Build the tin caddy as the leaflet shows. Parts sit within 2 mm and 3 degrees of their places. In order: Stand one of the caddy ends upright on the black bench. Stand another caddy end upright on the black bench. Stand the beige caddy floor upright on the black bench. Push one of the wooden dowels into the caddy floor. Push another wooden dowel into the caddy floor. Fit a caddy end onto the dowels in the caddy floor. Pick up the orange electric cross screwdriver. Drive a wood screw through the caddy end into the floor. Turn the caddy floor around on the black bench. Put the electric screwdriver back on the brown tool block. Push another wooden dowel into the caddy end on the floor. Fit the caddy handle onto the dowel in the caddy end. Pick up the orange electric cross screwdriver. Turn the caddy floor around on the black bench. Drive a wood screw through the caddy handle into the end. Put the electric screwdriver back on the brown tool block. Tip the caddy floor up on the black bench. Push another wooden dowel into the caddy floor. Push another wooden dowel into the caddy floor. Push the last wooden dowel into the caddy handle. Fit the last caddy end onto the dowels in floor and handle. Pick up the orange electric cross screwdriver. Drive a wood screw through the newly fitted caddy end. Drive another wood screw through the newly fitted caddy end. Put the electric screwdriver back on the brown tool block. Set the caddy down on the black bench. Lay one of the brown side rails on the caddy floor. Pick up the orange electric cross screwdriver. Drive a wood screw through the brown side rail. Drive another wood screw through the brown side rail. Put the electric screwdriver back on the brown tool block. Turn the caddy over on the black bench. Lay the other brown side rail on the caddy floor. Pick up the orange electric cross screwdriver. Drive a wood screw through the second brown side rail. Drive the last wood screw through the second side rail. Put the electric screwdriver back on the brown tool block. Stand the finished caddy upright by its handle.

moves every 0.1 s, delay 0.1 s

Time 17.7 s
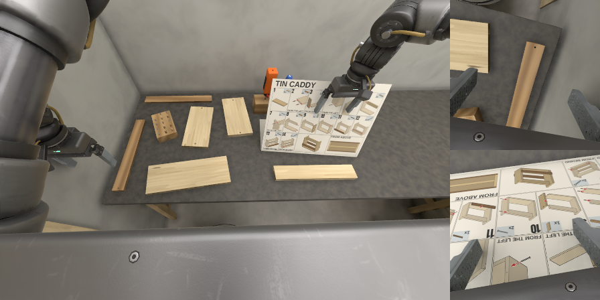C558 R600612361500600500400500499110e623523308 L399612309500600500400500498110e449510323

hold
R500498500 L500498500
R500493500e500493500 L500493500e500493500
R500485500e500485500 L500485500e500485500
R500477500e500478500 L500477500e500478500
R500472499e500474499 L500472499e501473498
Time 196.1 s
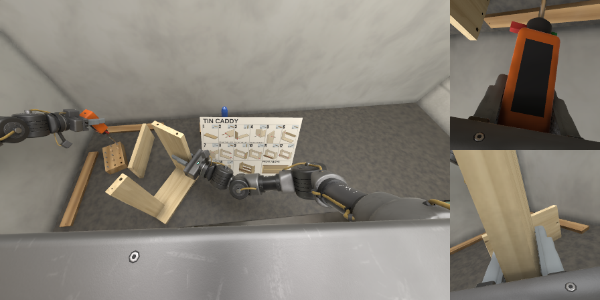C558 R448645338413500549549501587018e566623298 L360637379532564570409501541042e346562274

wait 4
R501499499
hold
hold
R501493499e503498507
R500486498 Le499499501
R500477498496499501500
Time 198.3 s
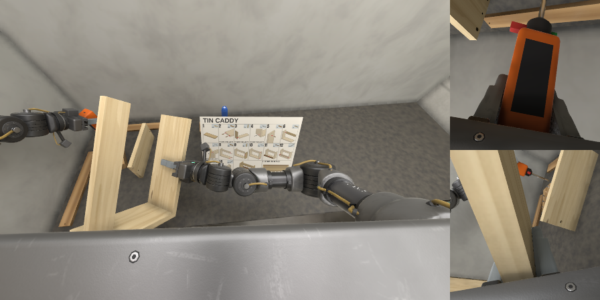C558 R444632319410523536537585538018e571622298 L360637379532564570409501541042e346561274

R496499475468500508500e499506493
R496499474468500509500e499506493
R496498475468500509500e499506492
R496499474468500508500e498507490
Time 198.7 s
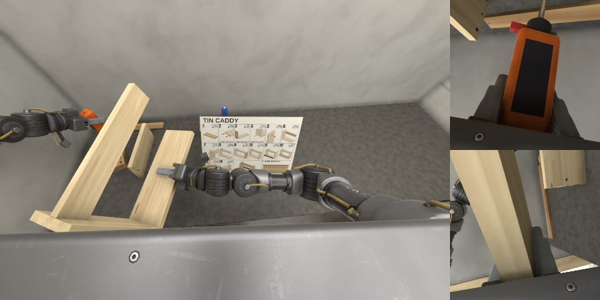C558 R442632309407526525526596496018e570625295 L360637379532564570409501541042e346561274

R495498475468500508500e498508489
R495498475469500509500e498508488
R496498475470499509500e499509486
R496498475470499508500e498510484
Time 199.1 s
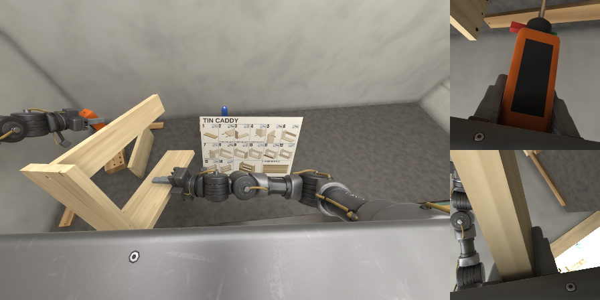C558 R439632299404524514515588454018e569628290 L360637379532564570409501541042e346561274

R496499475469500508500e497511482
R495500475469500508500
R496501475470500508500
R496502477471500507500
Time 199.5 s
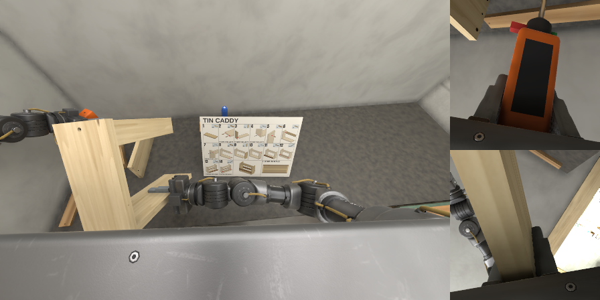C558 R437633289401517504507560420018e568633282 L360637379532564570409501541042e346561274

R496504478471500508500
R497508481472500508500
R498512484473499507500
R499516490478499506500
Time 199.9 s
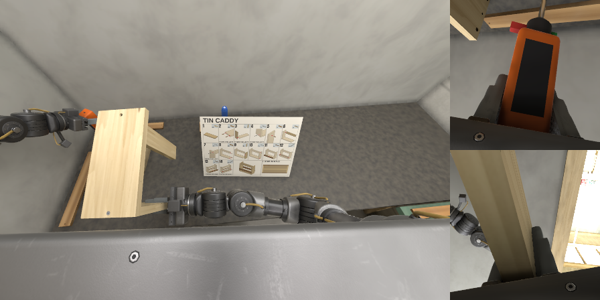C558 R435636281400506500501520402018e567638271 L360637379532564570409501541042e346561274

R499519494484500504500
R500519497494500502500
R501515498
R501507500505500500500
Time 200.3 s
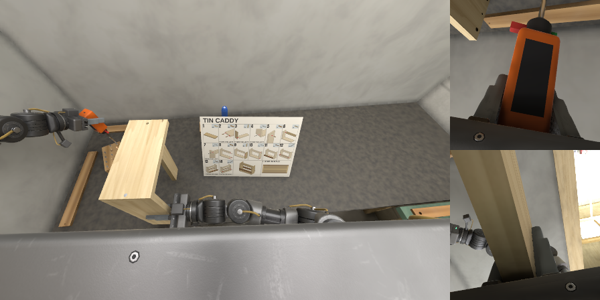C558 R435644279400500499501498400018e566639266 L360637379532564570409501541042e346561274

hold
hold
R500498499503500501500
hold
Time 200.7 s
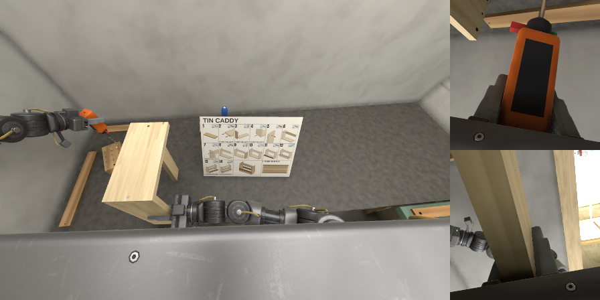C558 R435645279400501499501499400018e566639266 L360637379532564570409501541042e346561274

hold
hold
R501501499
R501504500503500501500
R501507500
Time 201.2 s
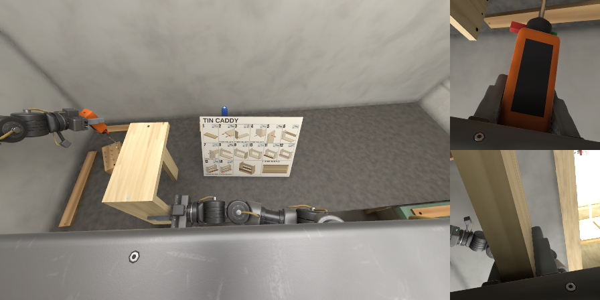C558 R435646279400500499501500400018e566639266 L360637379532564570409501541042e346561274

R500508500503500500500
R500506499
R501503499
R501501499
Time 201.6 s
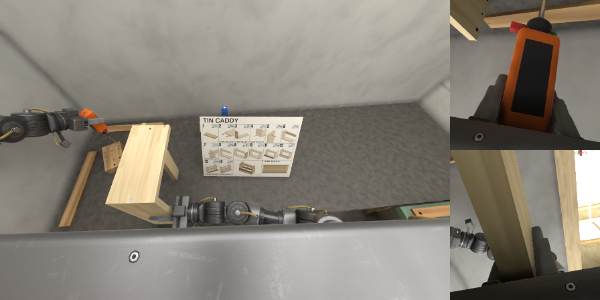C558 R435649279400500499501501400018e565639265 L360637379532564570409501541042e346561274

hold
hold
hold
L500500499
L499502499
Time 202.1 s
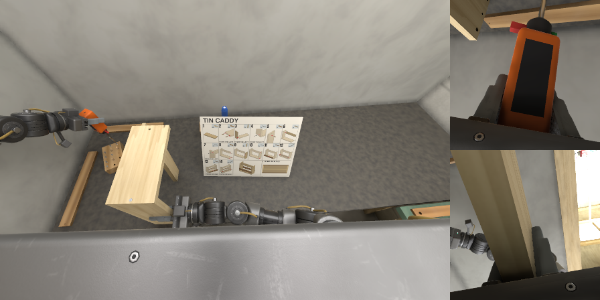C558 R435649279400500499501501400018e565639265 L360637379532564570409501541042e346561275

L499504499
L500505500
L500504500
L501504499
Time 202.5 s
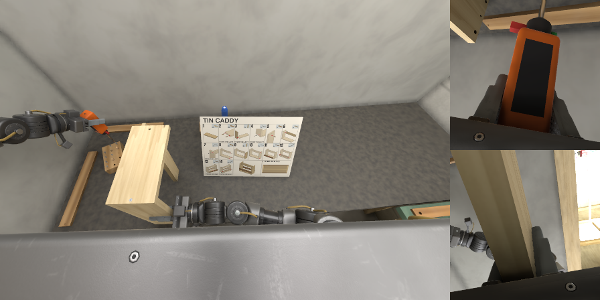C558 R435649279400500499501501400018e565639266 L359638379532564570409501541042e346562275

L500504499
R501501500502500500500
hold
hold
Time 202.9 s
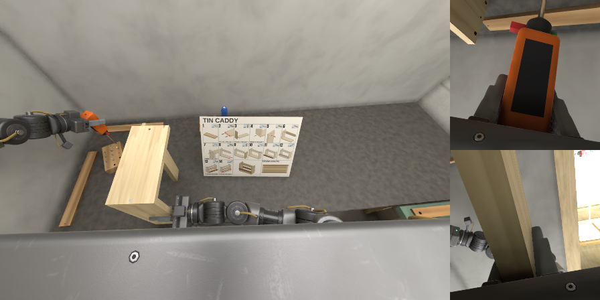C558 R435649279400500499501501400018e565639266 L359639379532564570409501541042e346562275

hold
hold
hold
hold
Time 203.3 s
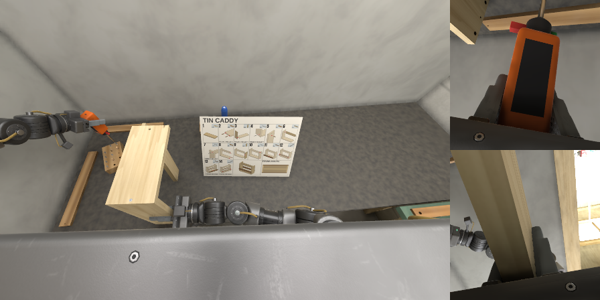C558 R435649279400500499501501400018e565639266 L359639379532564570409501541042e346562275

hold
hold
hold
hold
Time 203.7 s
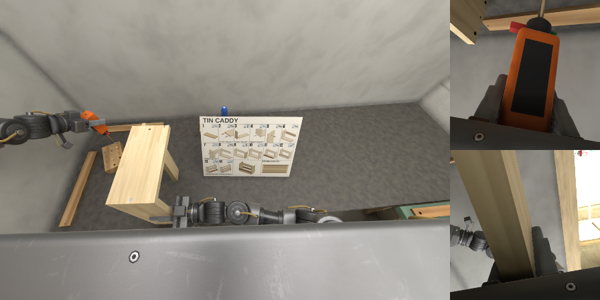C558 R435649279400500499501501400018e565639266 L359639379532564570409501541042e346562275

hold
hold
hold
hold
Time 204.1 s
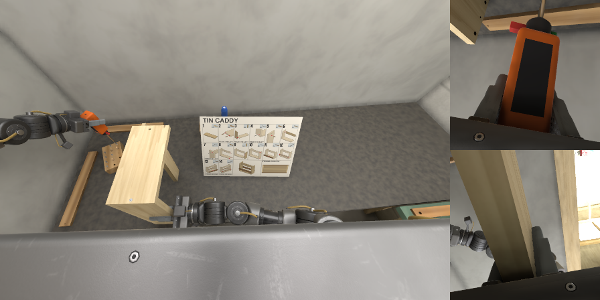C558 R435649279400500499501501400018e565639266 L359639379532564570409500541042e346562275

hold
hold
hold
R500500500
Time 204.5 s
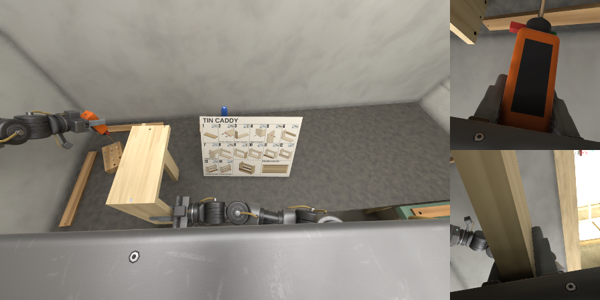C558 R435649279400500499501501400018e565639266 L359639379532564570409501541042e346563275

R500500500500500500524
hold
hold
hold
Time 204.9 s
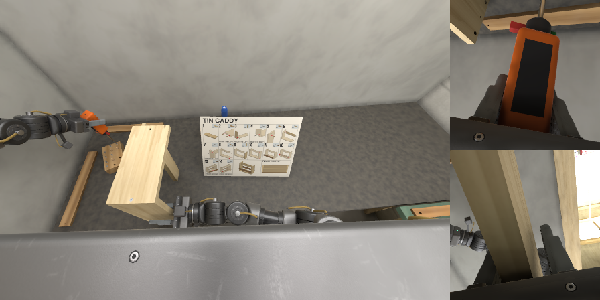C558 R435649279400500499501500400042e565639266 L359639379532564570409501541042e346563275

R501500501
R512500501 L500500500
R526500501 L500496500
R544500502e543495501 L501489500
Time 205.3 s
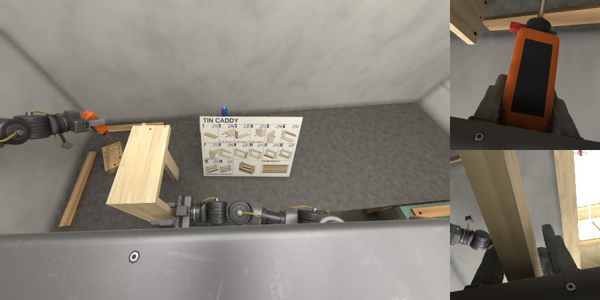C558 R440649279400500499501501400042e570639265 L359639379532564570409501541042e346562275

R557499504500500500540 L501479501
R562496511500500500540 L501469500
R557494520500500501540 L502462499501501500500
R542489536500500501533 L504453498501506500500
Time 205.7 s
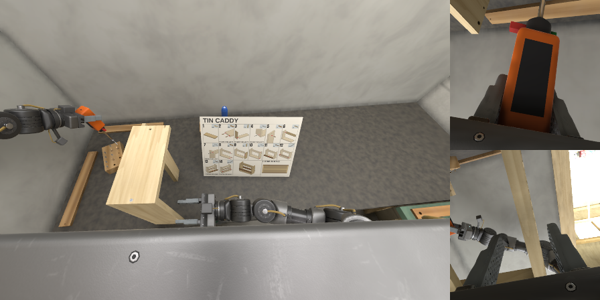C558 R462648283400500499501501400068e591635266 L359629379532564570409500541042e344558272

R526486550 L508445496500511500500
R512483560 L518440492500515500500
R504482564 L528439488500518500500e498474494
R498481564 L537441483500519500500
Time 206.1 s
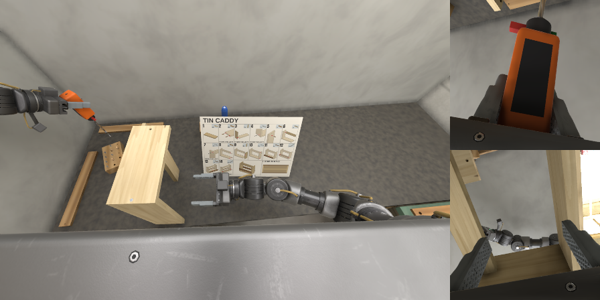C558 R470642305400500499501501400086e596628278 L366606376544564563418500557042e343549269

R491481561e482482542 L544444480500519500500
R480483555 L548449477500519500500
R468486546 L549452476500519500500
R459491530 L549454476500520500500
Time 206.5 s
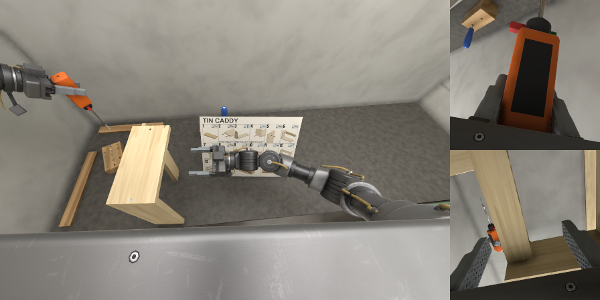C558 R461635329400499499501501400086e585622294 L386584366560564548437500578042e342541268

R456495516500500500500 L549453476500520500500
R464498505 L550452475499519500500
R476499500 L551452474500519501500
R489500499 L551452474500519501500
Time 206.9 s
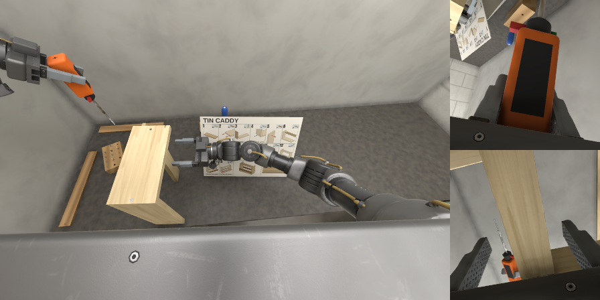C558 R449634332400499498502500400086e571621299 L403568357569564534456500590042e345535271

R496500499 L552452475500519500500e512475517
L551453475499519500500e514472518
L549454475500519500500e516472519
L550455474500520500500e518472521
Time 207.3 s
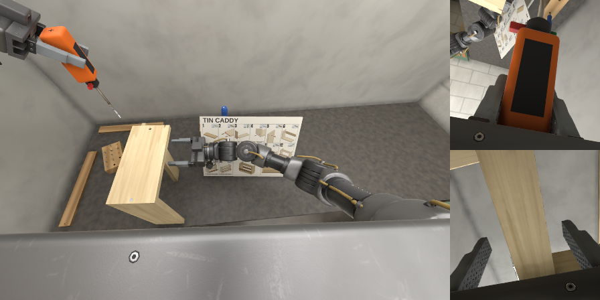C558 R447634332400499498502500400086e570621299 L422549347574565515480500598042e350524278

L550459474500519500500e520474522
L549476475499519500500e518483522
L545495477500519500500e515493521
L530519484499516500500e508504516
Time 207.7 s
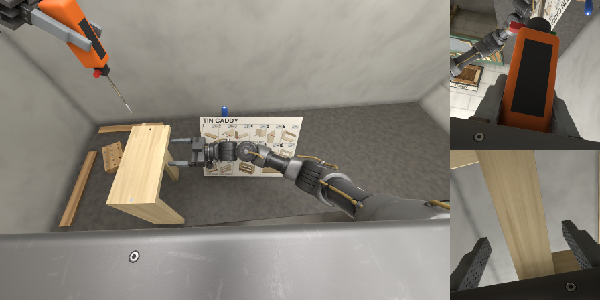C558 R447634332400499499501501400086e570621299 L441539337575566496506500600042e357517286

L515533491500511499500
L504532496
L500522498500502500500
L499510499
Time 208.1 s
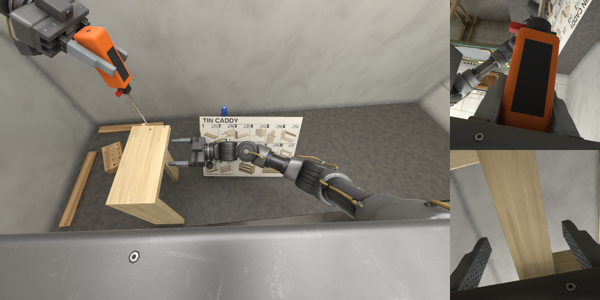C558 R447634332400500499501500400086e570621299 L445551334575565488516500599042e357522289

hold
hold
hold
hold
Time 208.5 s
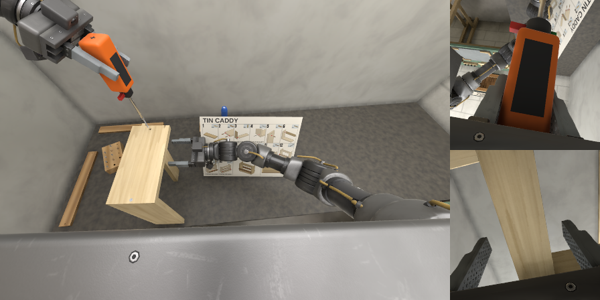C558 R447634332400499499501501400086e570621299 L445552334575565488516500599042e356522289

hold
hold
R494500499
R486500499 L501499500
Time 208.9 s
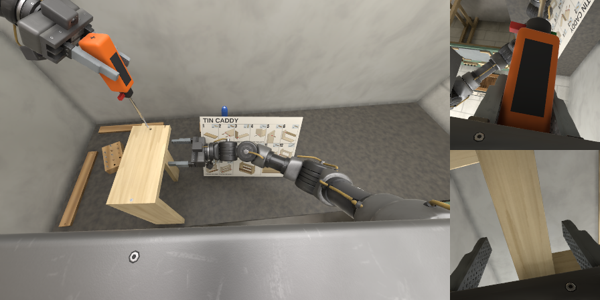C558 R447634332400499499501500400086e569622299 L445552334575565488516500599042e357522289

R477500499
R474500500499501499500
R477500499
R484499499
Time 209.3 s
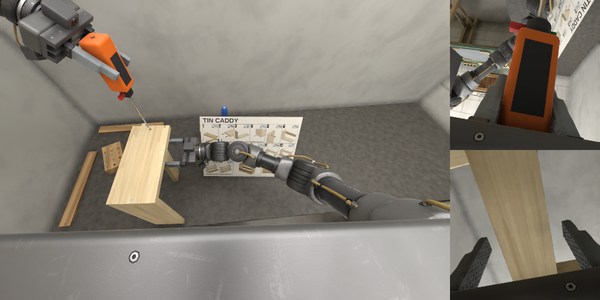C558 R437634332400500499501500400086e561621300 L445552335575565488516500599042e357522289

R493500500
hold
hold
R500500500500500500460
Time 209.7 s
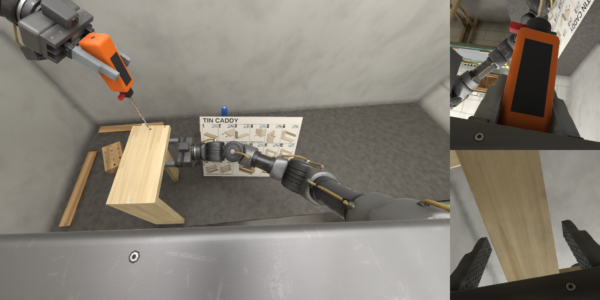C558 R435634332400500499501500400086e559621300 L445552335575565488516500599042e357522289

R500500499500500500460
R500500499500500500460
R501500500500500500460
R501500500500500500460
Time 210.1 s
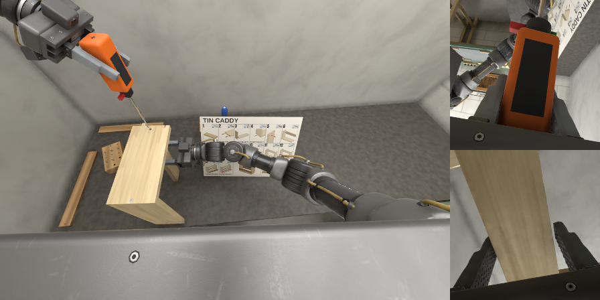C558 R435634332400500499501500400060e559621300 L445552335575565488516500599042e357522289

R500500499500500500490
R500500499500500500490
R500500499500499500490
hold
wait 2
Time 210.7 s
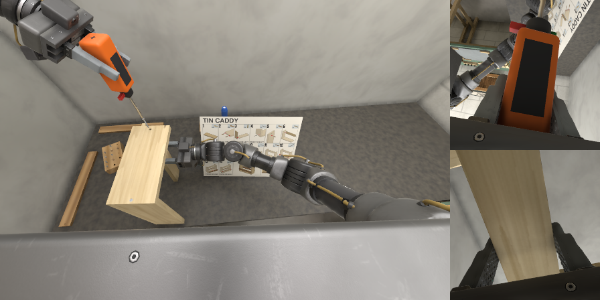C558 R435634332400500499501500400060e559621300 L445552335575565488516500599042e357522289

hold
L501500499
L502502500
L502505500
L501506500
L501506500
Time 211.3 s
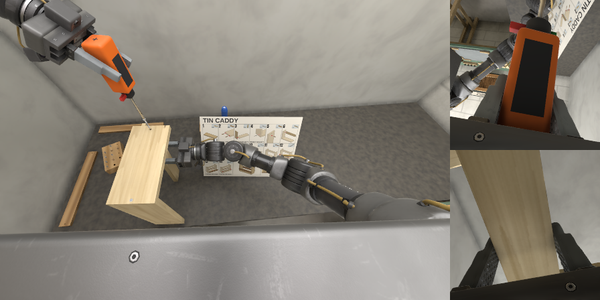C558 R435634332400500499501500400060e559621300 L445553335575565488516500599042e357523289

L500504499
L500502499
hold
hold
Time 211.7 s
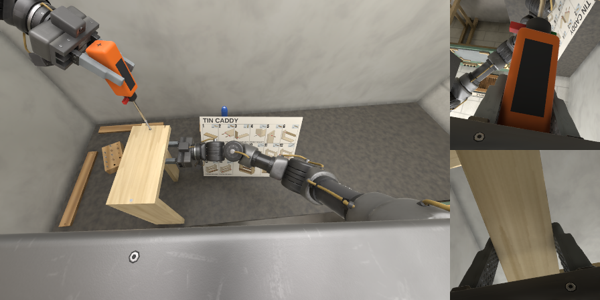C558 R435634332400500499501500400060e559621300 L445555335575565488516500599042e357524289

L500504499
L500508499
L500508499
L500504500
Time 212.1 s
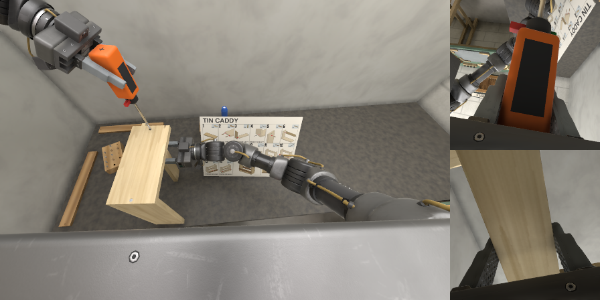C558 R435634332400500499501500400060e559621300 L446558334575565488516500599042e356526289

hold
L500500500
hold
hold
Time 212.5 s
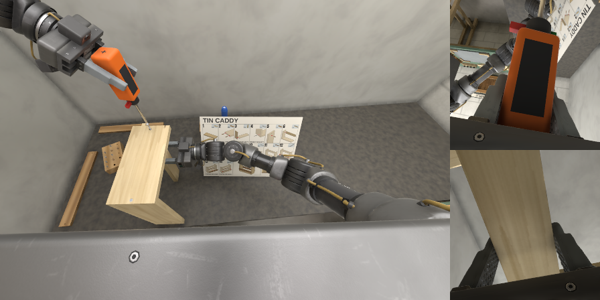C558 R435634332400500499501500400060e559621300 L446558335575565488516500599042e356526290

L499500499
hold
L500501499
hold
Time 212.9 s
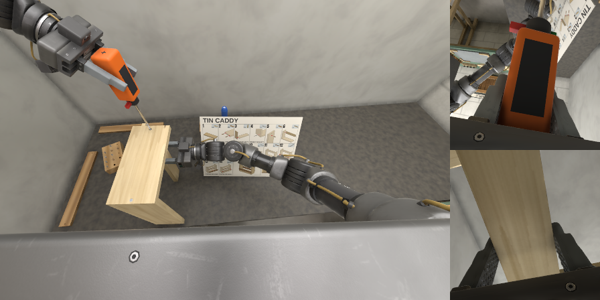C558 R435634332400500499501500400060e559621300 L445558335575565488516500599042e356526289

hold
L500502500
hold
hold
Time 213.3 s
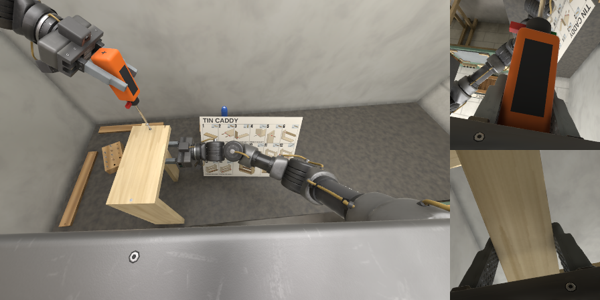C558 R435634332400500499501500400060e558621300 L445558335575565488516500599042e356526290

L500503500
hold
L500504500
hold
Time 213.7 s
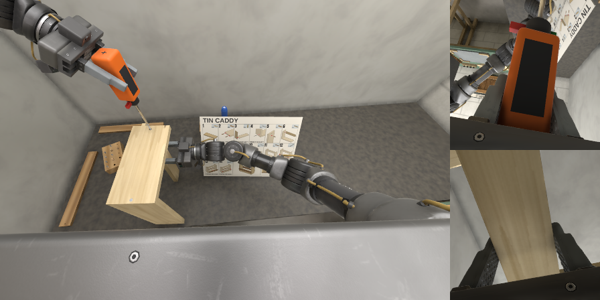C558 R435634332400500499501500400060e558621300 L445559335575565488516500599042e356526290

R500500500500500500500
L500505500
hold
L500505500
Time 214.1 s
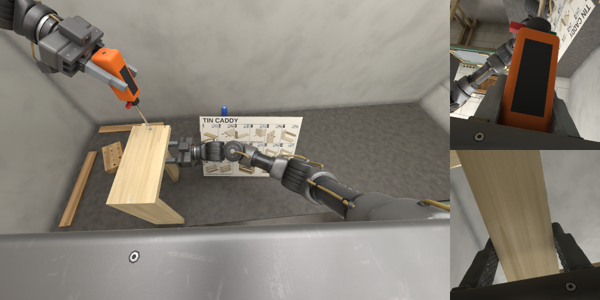C558 R435634332400500499501500400060e558621301 L445559335575565488516500599042e356526290

hold
L500506500
hold
hold
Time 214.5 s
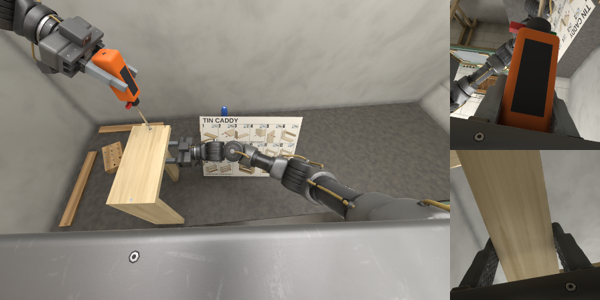C558 R435634332400500499501500400060e558621301 L445559335575565488516500599042e356526290

L500506501
hold
hold
hold
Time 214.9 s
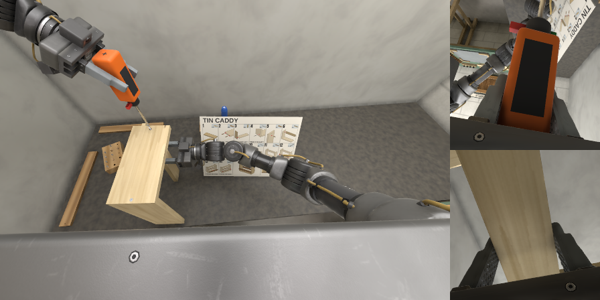C558 R435634332400500499501500400060e558621301 L445559335575565488516500599042e356527290

hold
hold
hold
hold
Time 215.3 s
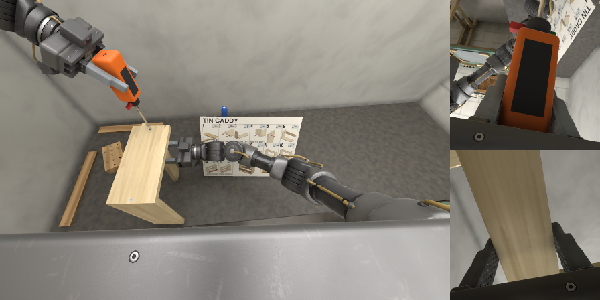C558 R435634332400500499501500400060e558621301 L445559335575565488516500599042e356527290

L500505500
hold
hold
hold
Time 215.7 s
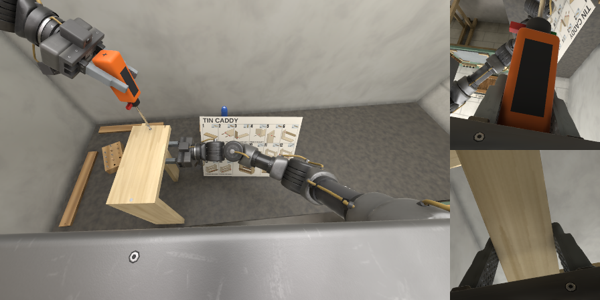C558 R435634332400500499501500400060e558621300 L445559335575565488516500599042e356527290

L500506501
hold
hold
L500506500
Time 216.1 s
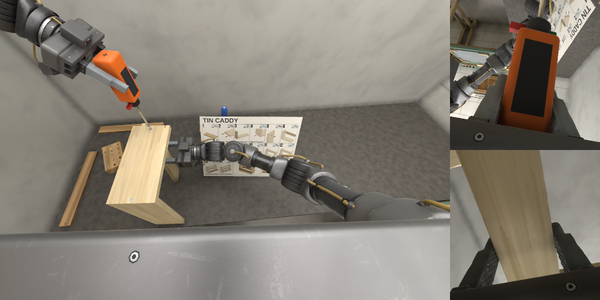C558 R435634332400500499501500400060e558621301 L445560335575565488516500599042e356527290

hold
L500506500
hold
L500506501
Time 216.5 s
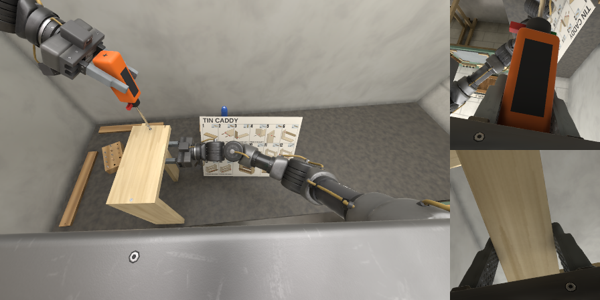C558 R435634332400500499501500400060e558621301 L445560335575565488516500599042e355527290

hold
hold
hold
hold
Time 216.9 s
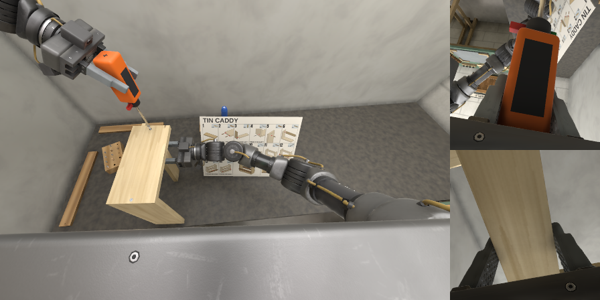C558 R435634332400500499501500400060e558621300 L445560335575565488516500599042e356527290

hold
hold
L500506500
hold
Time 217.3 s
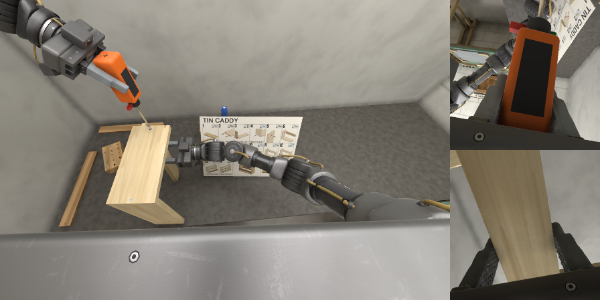C558 R435634332400500499501500400060e558621300 L445560335575565488516500599042e356527290

hold
R500500500500499500500
L500506501
L500507500
